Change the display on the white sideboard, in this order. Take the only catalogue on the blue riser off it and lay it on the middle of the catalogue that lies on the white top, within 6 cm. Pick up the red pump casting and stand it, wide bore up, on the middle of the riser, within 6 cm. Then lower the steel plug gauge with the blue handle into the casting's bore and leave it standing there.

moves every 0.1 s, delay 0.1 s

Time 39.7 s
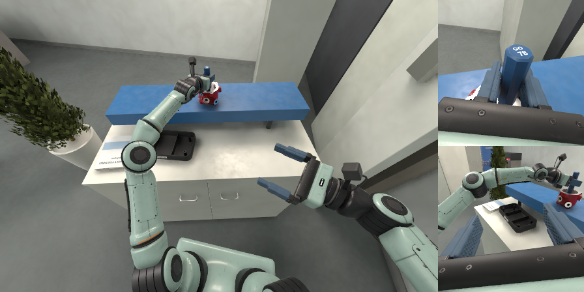C554 R532584298417507555553480582094e578572191 L492602432538524589592500460032e441598311

L500505499
hold
hold
L499502499
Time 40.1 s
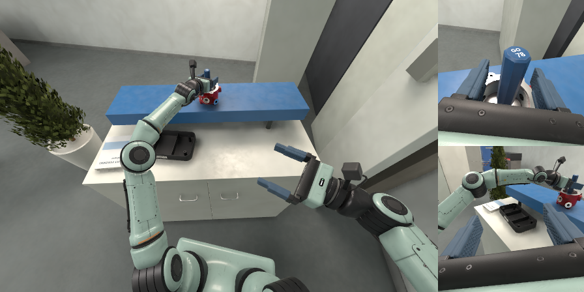C553 R532584298417507555553480582094e578572192 L492604433539524589592500460065e441598311

L497499494
L494495486
L489490475
L485486464
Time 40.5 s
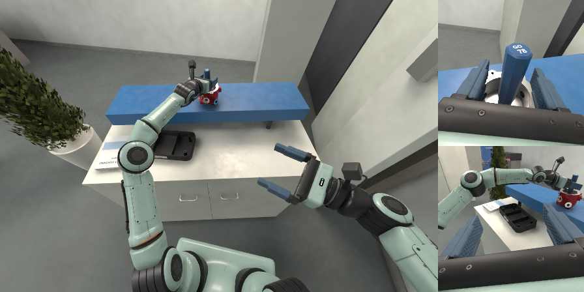C554 R532584298417507555553480582094e578572191 L491603431538524589592500460065e439596310

L481483455
L480481450
L480480451500500500500
L482481456
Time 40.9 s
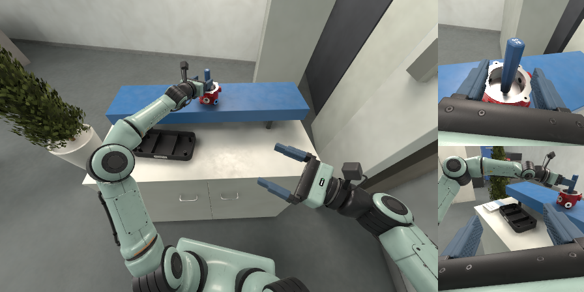C554 R532584298417507555553480582094e578572192 L485598417538524589592500461065e433582296

L487485466
L492490476
L497494487
L499497494
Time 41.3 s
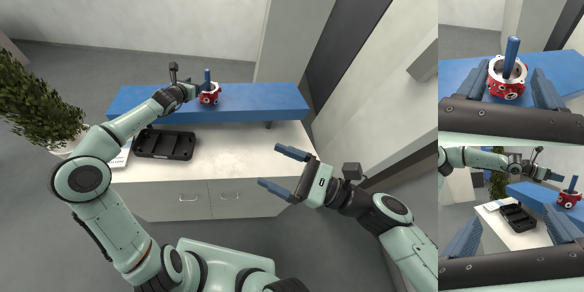C553 R532584298417507555553480582094e578572192 L479592404538524589592500461065e429574283

hold
hold
hold
hold
hold
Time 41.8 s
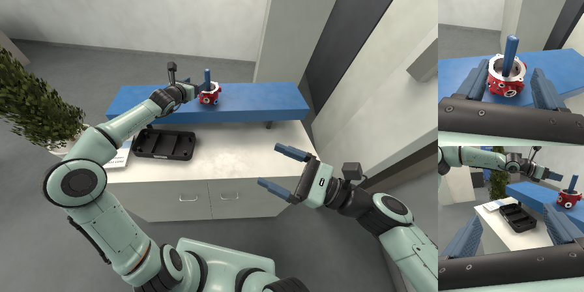C554 R532584298417507555553480582094e578572192 L479592403538524589592500461065e428573281

L500500502
hold
hold
L500501500
hold
